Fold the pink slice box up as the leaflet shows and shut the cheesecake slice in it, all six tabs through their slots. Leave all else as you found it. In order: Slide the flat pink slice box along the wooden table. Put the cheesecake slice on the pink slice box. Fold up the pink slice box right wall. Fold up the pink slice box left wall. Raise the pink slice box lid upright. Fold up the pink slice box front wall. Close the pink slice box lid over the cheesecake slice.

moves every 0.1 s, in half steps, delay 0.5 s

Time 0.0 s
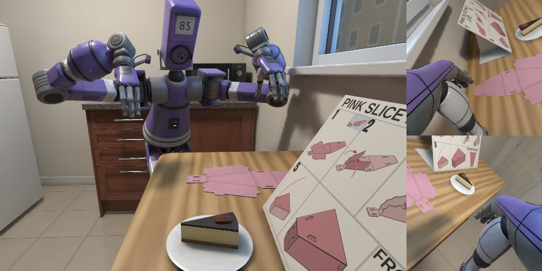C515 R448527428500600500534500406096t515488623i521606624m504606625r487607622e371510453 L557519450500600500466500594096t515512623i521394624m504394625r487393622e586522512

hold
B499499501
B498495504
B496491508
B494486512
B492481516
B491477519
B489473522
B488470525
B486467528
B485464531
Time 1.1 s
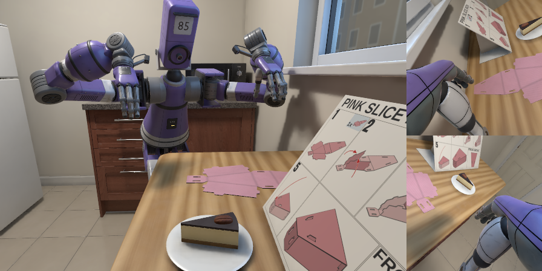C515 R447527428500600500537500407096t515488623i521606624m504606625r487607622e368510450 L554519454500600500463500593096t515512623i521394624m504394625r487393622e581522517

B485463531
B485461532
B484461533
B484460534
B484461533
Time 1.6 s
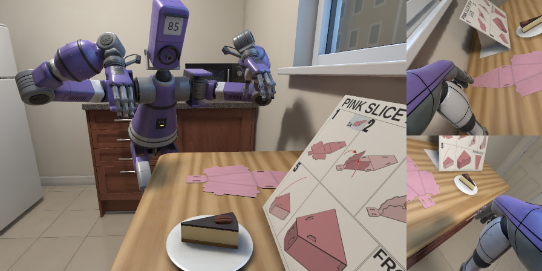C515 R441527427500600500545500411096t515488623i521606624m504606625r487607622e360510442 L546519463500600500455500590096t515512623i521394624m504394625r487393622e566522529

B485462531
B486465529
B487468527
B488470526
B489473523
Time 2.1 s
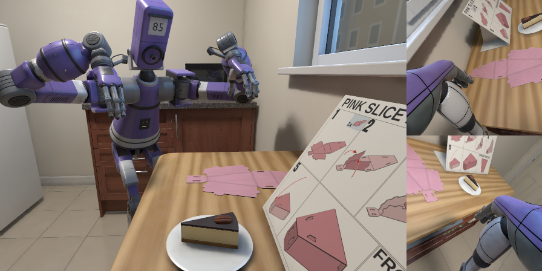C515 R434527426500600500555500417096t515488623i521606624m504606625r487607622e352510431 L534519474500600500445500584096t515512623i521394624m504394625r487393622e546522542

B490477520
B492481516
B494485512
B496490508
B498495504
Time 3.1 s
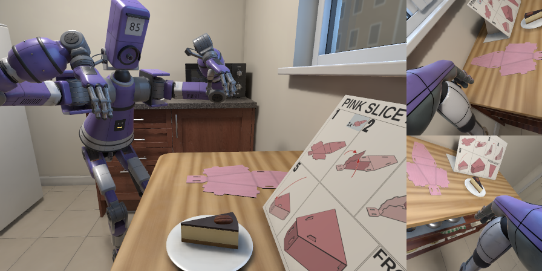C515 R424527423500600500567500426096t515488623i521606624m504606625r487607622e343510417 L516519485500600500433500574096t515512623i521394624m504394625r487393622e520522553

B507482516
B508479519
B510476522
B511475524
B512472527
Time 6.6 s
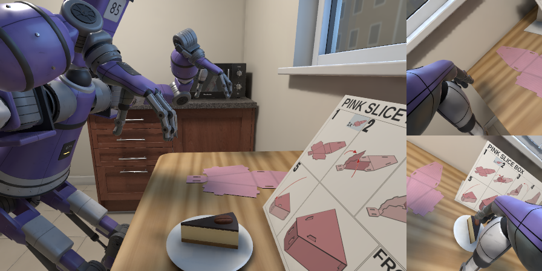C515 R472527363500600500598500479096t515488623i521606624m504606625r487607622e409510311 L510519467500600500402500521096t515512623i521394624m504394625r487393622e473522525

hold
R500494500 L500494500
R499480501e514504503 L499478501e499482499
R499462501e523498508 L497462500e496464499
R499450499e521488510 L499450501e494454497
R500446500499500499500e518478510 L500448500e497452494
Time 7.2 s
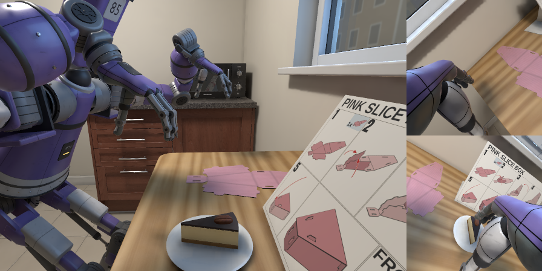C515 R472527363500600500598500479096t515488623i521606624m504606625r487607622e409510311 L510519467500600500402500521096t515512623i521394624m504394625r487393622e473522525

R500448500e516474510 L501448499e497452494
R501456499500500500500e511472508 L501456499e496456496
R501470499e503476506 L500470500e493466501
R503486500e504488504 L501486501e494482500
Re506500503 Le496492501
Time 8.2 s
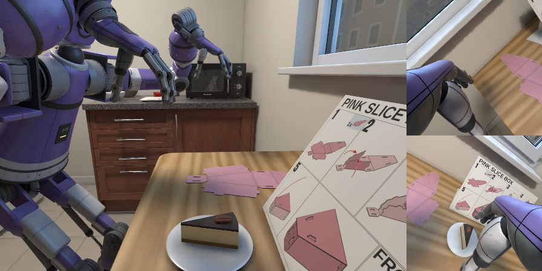C515 R472510363500600500598500479096t515488623i521606624m504606625r487607622e415504314 L510502468500600500402500521096t515512623i521394624m504394625r487393622e472506524

R500504506503498503500
R500508514509496503500
R500512523513494504500e494502497
R499514530520492506500e490502496
R496518538526490508500e490508496
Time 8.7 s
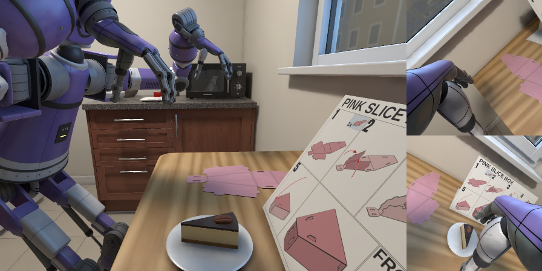C515 R472510363500600500598500479096t515488623i521606624m504606625r487607622e415504314 L510502467500600500402500521096t515512623i521394624m504394625r487393622e472506524

R492520548531488511500e490512496
R489518557538488512500e487512496
R486514562545490514500e483512494
R482508567552492518500e480510494
R481498571558494521500e479510493
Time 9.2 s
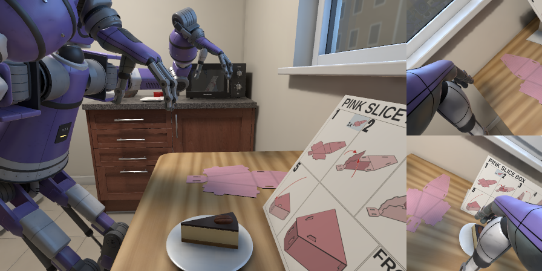C515 R471514371495599514599507486096t515488623i521606624m504606625r487607622e414505314 L510502467500600500402500521096t515512623i521394624m504394625r487393622e472506524

R481486571565496525500e480514494
R482472569571502528500e476514493
R489456562578508532500e473512493
R500442551585514536500e470514493
R514432534587520540500e470516493
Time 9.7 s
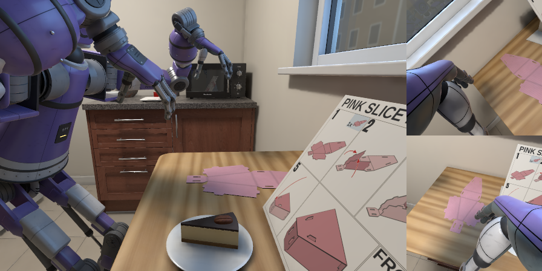C515 R466515391476579556596527503096t515488623i521606624m504606625r487607622e411508313 L510502467500600500402500521096t515512623i521394624m504394625r487393622e472506524

R533424513589528546500e472512495
R551422486589536549500e469510495
R572424456594544553500e466508495
R587436426591548553500e465500493
R598454398588554556500e465496493
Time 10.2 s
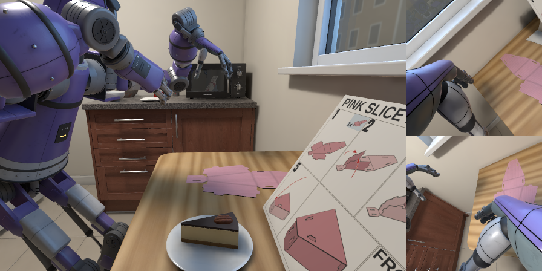C515 R465501405469520593587546519096t515488623i521606624m504606625r487607622e405511311 L510502467500600500402500521096t515512623i521394624m504394625r487393622e472506524

R600478376584558557500e466494495
R590502364575560555500e470490496
R575526358567560555500
R561546355561560558500
R543566360557558559500e470482496
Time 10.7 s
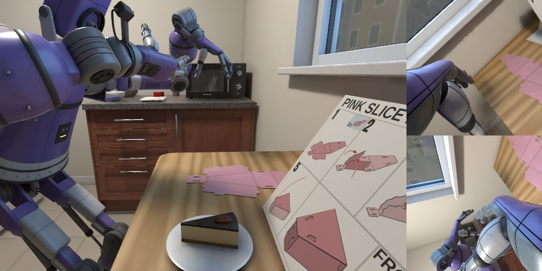C515 R486480391516440579571562533096t515488623i521606624m504606625r487607622e397512310 L510502467500600500402500521096t515512623i521394624m504394625r487393622e472506524

R522582370551556559500e476488499
R505600381547552563500e479490499
R488606395546548565500
R475612411549546565500
R466614430550544566500
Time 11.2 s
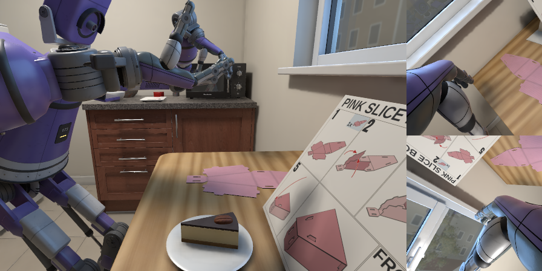C515 R507488352576436512556573540096t515488623i521606624m504606625r487607622e389508309 L510502467500600500402500521096t515512623i521394624m504394625r487393622e472506524

R460610452553540566500
R459598476554536565500
R458588497558532563500
R459574519560528562500
R461556537558524560500
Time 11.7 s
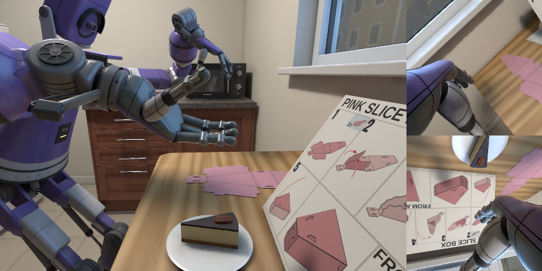C515 R503522323589501455528578557096t515488623i521606624m504606625r487607622e385506309 L510502467500600500402500521096t515512623i521394624m504394625r487393622e472506524

R464540551556518558500e558526510
R468524558553514555500
R472510560547508549500
R474496558543504545500
R474490555538500541500e543520514
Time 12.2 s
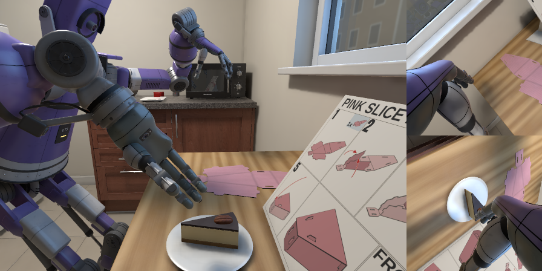C515 R491543324561564452510554584096t515488623i521606624m504606625r487607622e394509309 L510502467500600500402500521096t515512623i521394624m504394625r487393622e472506524

R476486547533498535500e541520515
R480484537526496531500e534516514
R482482530523494525500e528510511
R486486523517494520500
R490490516511496514500
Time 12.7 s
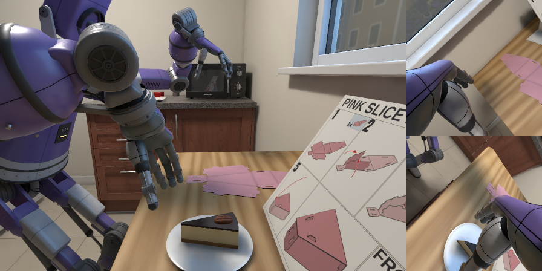C515 R481546342519597486498514599096t515488623i521606624m504606625r487607622e406515312 L510502467500600500402500521096t515512623i521394624m504394625r487393622e472506524

R494494509506498508500
hold
hold
R500500500
hold
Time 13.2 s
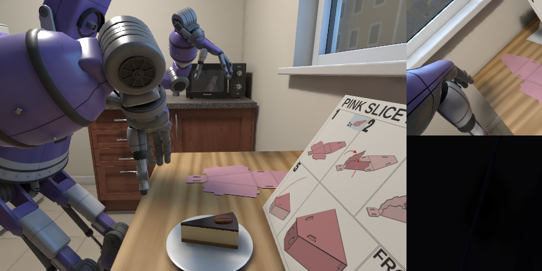C515 R476542349501600502493498600096t515488623i521606624m504606625r487607622e413517315 L510502467500600500402500521096t515512623i521394624m504394625r487393622e472506524

hold
Lt511493502i500495498m500498500
Lt543468499i502485493m500490498r499495498
Lt559437483i504470481m500476494r498486495
Lt544415463i505471479m500462483r497472485
Lt500415453i504477479m500466480r496471481
Lt482446468i502490489m501484488r497480484
Lt481475485m501492492r498490491
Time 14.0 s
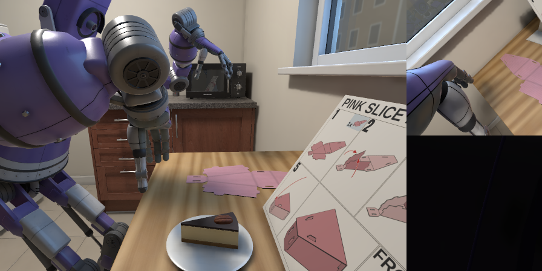C515 R476542349500600503493497600096t515488623i521606624m504606625r487607622e413517315 L510502467500600500402500521096t532503625i522388622m504390625r487392621e472506524

Lt491492496i500500499r499495495
Lt494496499i500500499
L497516494499506501500i500500499e493504510
L496534487499516504500t498498499i501496495e486508520
L491554480499526507500t501500499e478510531
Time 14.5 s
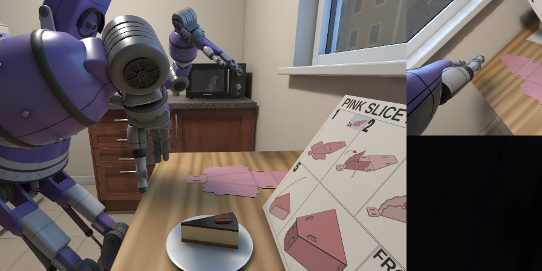C515 R476542349500600503493497600096t515488623i521606624m504606625r487607622e413517315 L510502467500600500402500521031t561400577i526359600m505350605r483358600e472506524

L490566473497532509500t501500499e476514530
L488576472496534510500
L488578472494534511500t499499500i500497496
L490576470494534511500
L490574470496534510500
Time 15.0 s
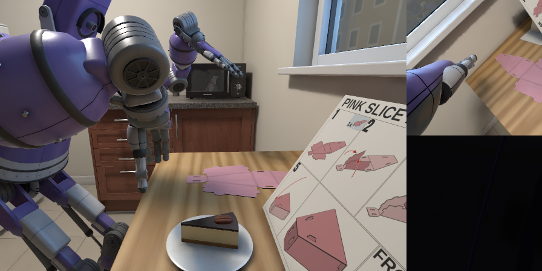C515 R476542349500600503493497600096t515488623i521606624m504606625r487607622e413518315 L509508465497600500405497531028t557397575i527360601m505347602r482355598e469507528

L490576470494534509500
L488576469496536510500
L490574470496534510500
L488576469496534510500
L488576472496534510500
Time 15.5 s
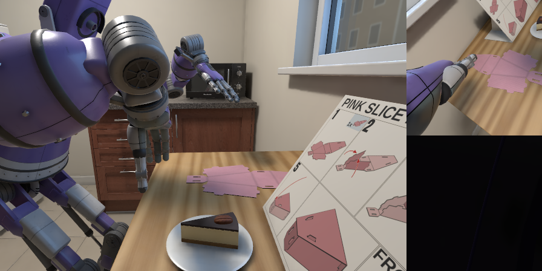C515 R476542349500600503493497600096t515488623i521606624m504606625r487607622e413517315 L506530456486599499422490562028t556396575i526359601m505347602r482355598e465516530

L488576469496534510500
L490580470496534510500
L490582470496534510500
L490582476496528507500
L493576484499518504500
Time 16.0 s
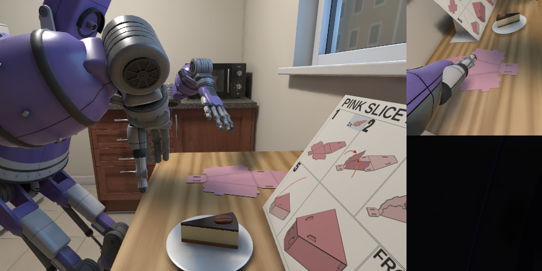C515 R476542349500600503493497600096t515488623i521606624m504606625r487607622e413517315 L503548449478598501444487582028t556396575i526359601m505347602r482355598e464527527

L499560493
L500544497500502500500
L500524500
hold
L499506501m499501501
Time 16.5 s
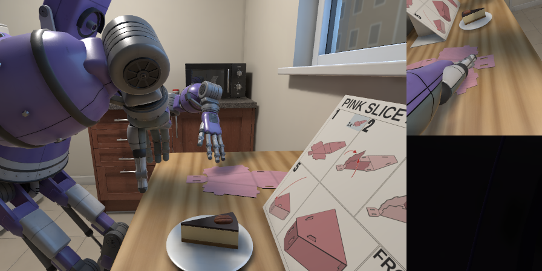C515 R476542349500600503493497600096t515488623i521606624m504606625r487607622e413517315 L500571442471596505470486594028t556396575i526359601m505347602r482355598e464537521

hold
hold
L500512500m498501502
L500524500
L500534500m498502503r499502502
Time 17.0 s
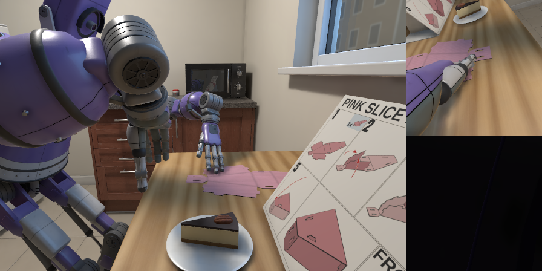C515 R476542349500600503493497600096t515488623i521606624m504606625r487607622e413517315 L500575442472596503469488594028t556396575i526359601m505346601r483354596e463539520

L499540501r499504504
L499542501m496506506r498506506
L496540501m494507507r496505506
Lm494508509
L496532501i500498496m493509510r495507508
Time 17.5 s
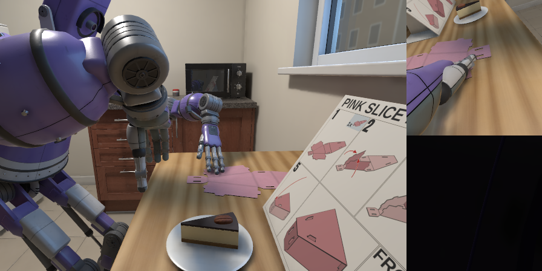C515 R476542349500600503493497600096t515488623i521606624m504606625r487607622e413517315 L500578442474597500469491595030t556396575i526359601m507342597r485351592e462540521

Li499498496m492509512r494507509
Li499498496m492510512r494508510
L496528501i499498495m491511513r493509511
L496522501r493510512
L496516501i500499497m491513514r493510512
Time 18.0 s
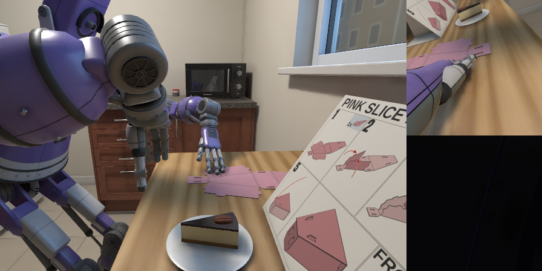C515 R475542349500600503493497600096t515488623i521606624m504606625r487607622e413517315 L501580442477597496469496595031t556396575i527358599m508342595r486350590e459542522

L490514501i501500501m491513514r493511512
L482514504i500502504m492511512r494512513
L465514507i500501502m494511512r496512513
L449514509m497512513r499512513
L431514510m497513514r499514515
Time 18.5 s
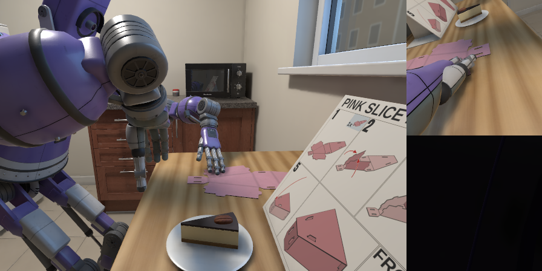C515 R476542349500600503493497600096t515488623i521606624m504606625r487607622e413517315 L500578441477597497469496595031t556396575i526356595m505343598r482352593e460542522

L418514509m499514514r504514515
L411514511m501514514r506513514
L410514509m503513513r507512513
L418514509m503512512r507511511
L431514508m503512512r507510511
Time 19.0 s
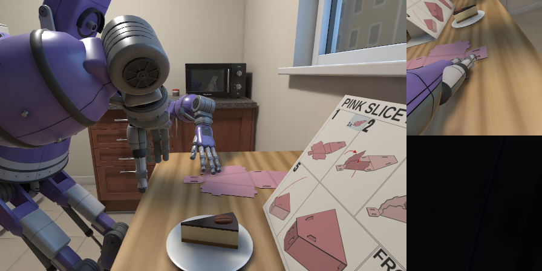C515 R476542349500600503493497600096t515488623i521606624m504606625r487607622e413517315 L492577442476597498468494595030t556396575i527357597m497345599r474354595e457541526

L445512507m503511511r505511510
L459512507m504510510r505510510
L475512506m504509509r506508507
L483514506m505508508r506509508
hold
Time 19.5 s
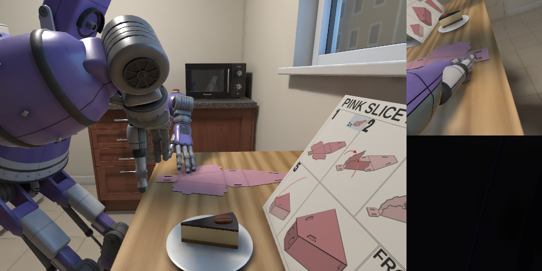C515 R476542349500600503493497600096t515488623i521606624m504606625r487607622e413517315 L473576442476597499468493594028t556396575i527357597m500348604r478357600e450540534

Lr504507506
hold
R500490500e509514508 L493506504m501508507r502506505e507506484
R500474500e516522518 L494490503510504507500r501505505e501500482
R500464500e520514525 L496474501m500507506r500503503e500488480
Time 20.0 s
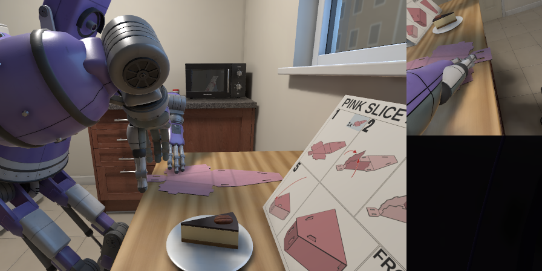C515 R476542349500600503493497600096t515488623i521606624m504606625r487607622e413517315 L468576443475597500468492594028t556396575i527357597m505349605r484359601e449539535

R500464500500500500500e517502525 L499466501m499505504r499501501e500480483
R500474500e516504524 L499472501m498494495r497494495e498484487
Re513512518 Lm498491492r497493493e497496492
Lm499491491
L500500500r499498497
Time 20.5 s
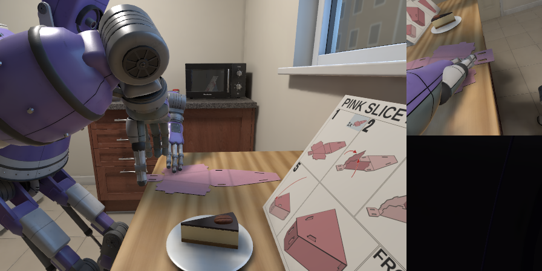C515 R476537349500600503493497600096t515488623i521606624m504606625r487607622e416520318 L468573443473596502469489594025t556396575i527357597m506356611r486363605e448538533

hold
hold
hold
B505495502
B513487504
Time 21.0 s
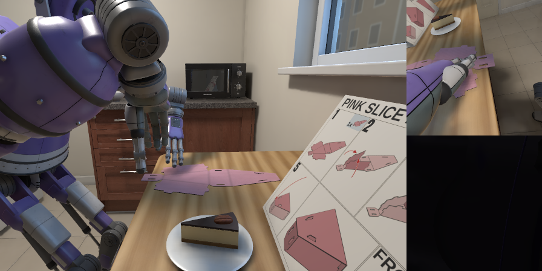C515 R476534349500600503493497600096t515488623i521606624m504606625r487607622e418522322 L467569443472596504470487594029t556396574i527357597m504347602r482356598e448537531

B520479507
R504504493501500501500 B522475508
B520478507
B513486504
hold
hold
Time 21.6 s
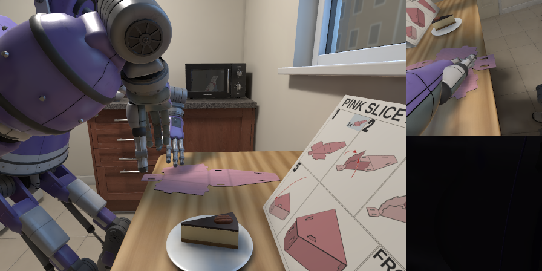C515 R480534345500600503492497600096t515488623i521606624m504606625r487607622e423521317 L471569439472596504469487594029t556396574i527357597m504347602r482355598e450537527

hold
hold
hold
hold
hold
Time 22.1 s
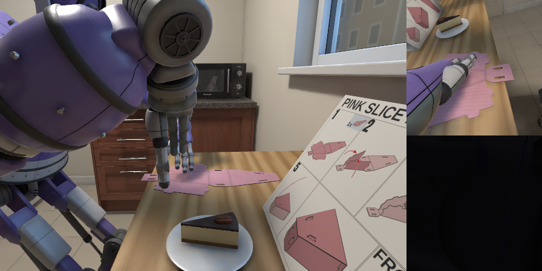C515 R486534339500600504490496599096t515488623i521606624m504606625r487607622e429521310 L475569433471596504467487594029t556396574i527357597m504347602r482355598e453537520

R520514500t500504501i500496501m500496500r500496500e506490500 L500474500
R542532497500502500500t500510501i500490501m500490500r500490500e516482501 L501452501497502500500
R564548495t500510501i500488501m500488500r500488500e527476507 L500454508489508497500
R575558495500504500500t500512500i500488500m500488500r500488500e541480518 L499468516479514496500
R572554495t500505501i500498500m500499500r500494500e548490528 L499482521473516496500
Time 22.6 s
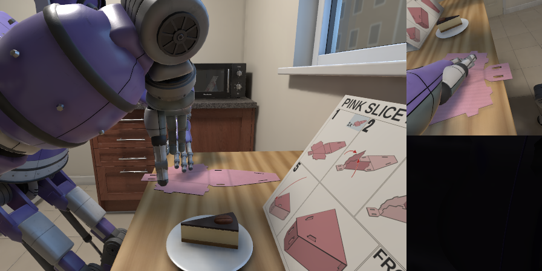C515 R486534339500600503490497599096t515488623i521606624m504606625r487607622e429521310 L475569433471596504467487594029t556396574i527357597m504347602r482355598e453537520

R562546497499504499500t500519500i500491500m500495500r500496500 L500494523470518496500
R548536497t500503500i500498500r500498500 L500498520469518495500
R534524497t500511500i500493500 L500498520469518495500
R518512498t500493499i500502500 L500498520470518496500
L502498521472518495500
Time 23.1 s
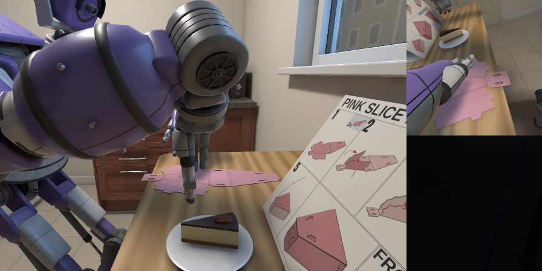C515 R501545338499600504492496600074t515502625i521591626m504592625r488591622e438517314 L475560435474596494475500597029t556396574i527357597m504347602r482355598e450532526

L502498521472518495500
Rt500498500 L500500523472518495500
L500500520470518496500
L500500520472518495500
L500500517476516496500
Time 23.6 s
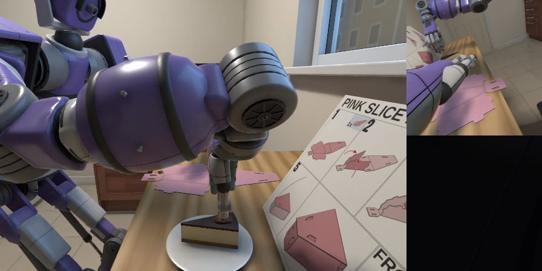C515 R509551337499600504494496600063t515509625i521587626m504589625r488590622e444517319 L475559439476593473490525596029t556396574i527357597m504347602r482355598e441530533

L500500514479514496500
L500500511483512497500
L500500508489508497500
L501500504496504499500
hold
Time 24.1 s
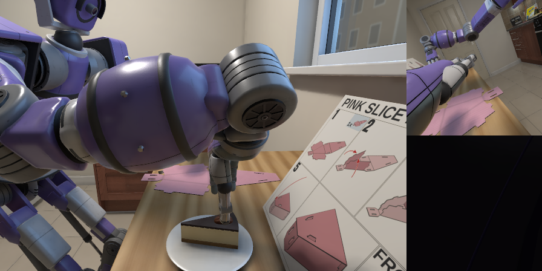C515 R509551337500600503494497600069t515505624i521588626m504589625r488590622e444517319 L475558444475585453507550586029t556396574i527357597m504347602r482355598e435534532

hold
hold
Lt510508504i498504505m500507507r500501502
Lt522532520i494514514m499545524r501520515
Lt514562538i491529523m500591509r504572519
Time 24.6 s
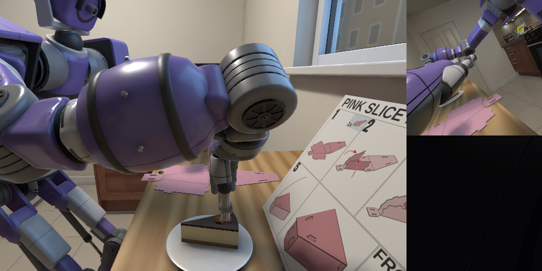C515 R509551337500600503494497600068t515505624i521588626m504589625r488590622e444517319 L475558446473580446515559579029t556396574i527357597m504347602r482355598e435537531

Lt480585545i491530520m502595470r507598485
Lt442586530m502560449r506575454
Li498512505m502519463r504532451
Lt471528499
Lt488510497r500500493
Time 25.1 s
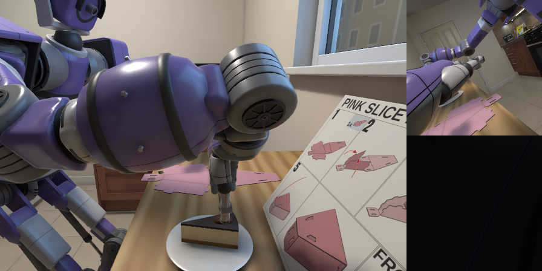C515 R509551337500600503494497600068t515505624i521588626m504589625r488590622e444517319 L475558446473580446515559580026t576425594i521371611m504397626r484384616e435537531

Lm500500499r500500498
hold
Lt498501500
hold
hold
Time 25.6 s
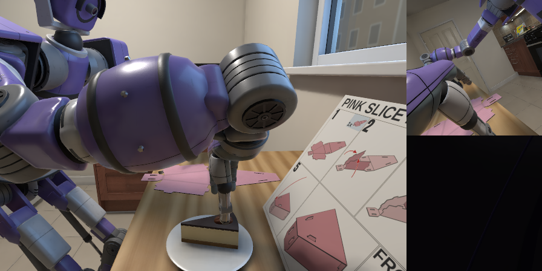C515 R509551337500600503494497600068t515505624i521588626m504589625r488590622e444517319 L475558446473580446515559580071t518511623i515395624m506456575r490460567e435537531

hold
hold
hold
hold
hold
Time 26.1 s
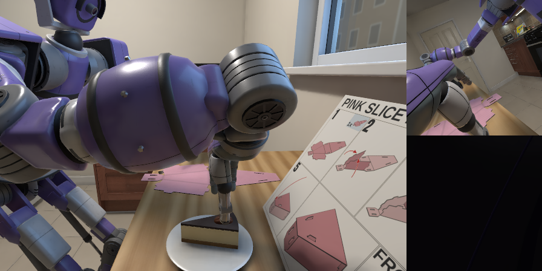C515 R509551337500600503494497600068t515505624i521588626m504589625r488590622e444517319 L475558446473580446515559580072t515513623i515395624m506456575r490460566e435537531

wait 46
R499516513 Lt500495502i500509502
R499534524 Lt500489502i500515502
R500550525 Lt500487501i500516501
R500556520 Lt500489500i500512500
R499552510 Lt500491500i500511500
R500538503 Lt500489500i500512500
R500528500 Lt500489500i500512500
R500518500 Lt500490500i500512500
R500510500 Lt500491500i500511500
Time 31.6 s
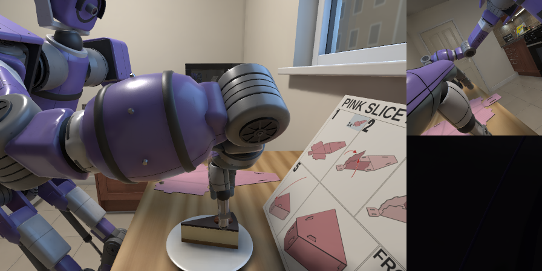C515 R509560342499600503494497600068t515505624i521588626m504589625r488590622e443522320 L475558446473580446515559580049t515499625i515412625m506456575r490460566e435537531

Lt500491500i500505500
Lt500490500i500504500
Lt500498499i500505499
Lt501486496i502517495m500500498r500500498
Rt500503500i500498500m500497500r500497500 Lt500496500i499500500m500500499r500500501
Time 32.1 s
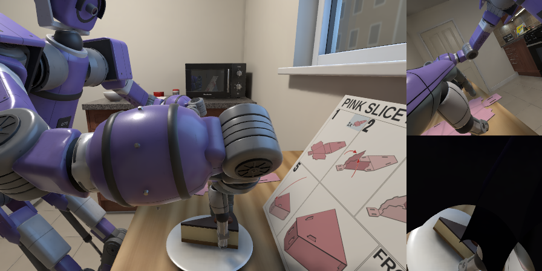C515 R509567343500600503494497600068t515505624i521588626m504589625r488590622e442525321 L475558446473580446515559580025t515484625i515431626m506456574r490460566e435537531

Rt500505500i500496500m500495500r500495500 Lt500491499i500505499m500500499r500500499
Rm500495500r500495500 Lt501484496i502511496m500500497r500500497
Rt500504500i500496500m500495500r500495500 Lt499502501i499494501m500500501r500500501
Rt500504500i500496500m500495500r500495500 Lr500500502
Rt500504500i500496500m500495500r500495500
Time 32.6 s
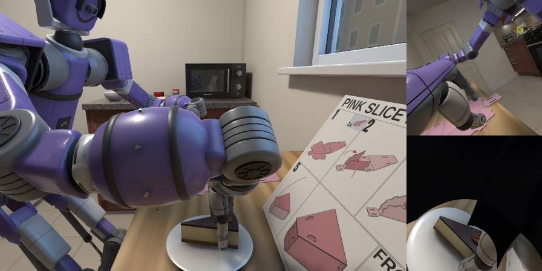C515 R509567343500600503494497600068t515506624i521588626m504588625r488589622e442525321 L475558446473580446515559580005t516470623i517443623m506456573r490460565e435537531

Rt500504500i500495500m500495500r500495500
Rt500504500i500495500m500495500r500495500
Rt500504500i500495500m500495500r500495500
Rt500504500i500494500m500495500r500495500
Rt500504500i500494500m500495500r500499500
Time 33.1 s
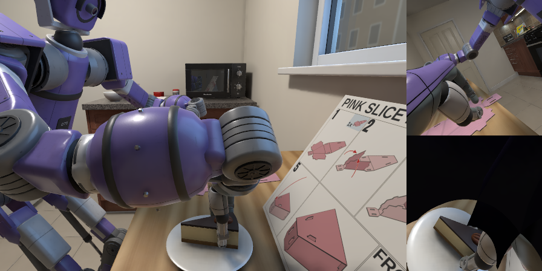C515 R509567343500600503494497600055t515512624i521582626m504581625r488581622e442525321 L475558446473580446515559580008t515470624i515436625m506456574r490460566e435537531

Rt500499500i500494500m500495500r500501500
Ri500494500m500495500
Ri500494500m500500499
Ri500494500
Ri500494500m500501500
